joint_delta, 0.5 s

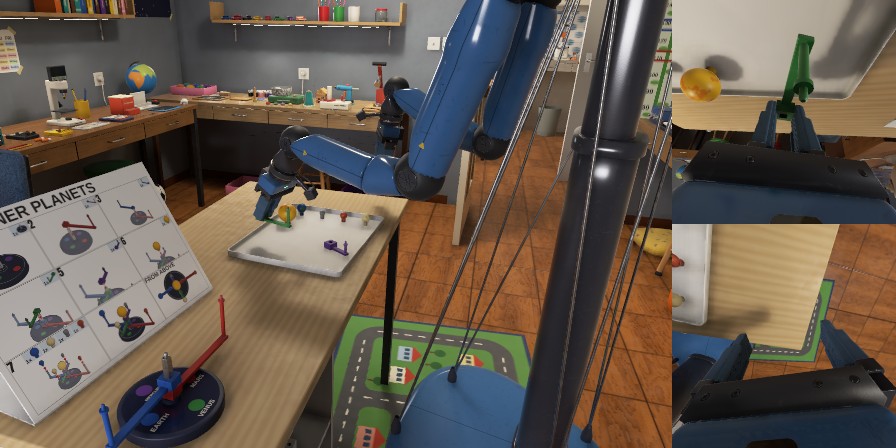R joints 12 4 111 0 -106 133, 476 -298 139, 16 -3 -99, 56 -82 12, 94. L joints -10 11 88 -2 -70 5, 609 134 86, 48 -4 -87, 9 100 0, 23. Torso joints 688. Base. Camera -106 1075 535, 44 -81 -38, -88 -48 2

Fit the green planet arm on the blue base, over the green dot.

R500500499500500500500 L675411642572446359491 B500500500
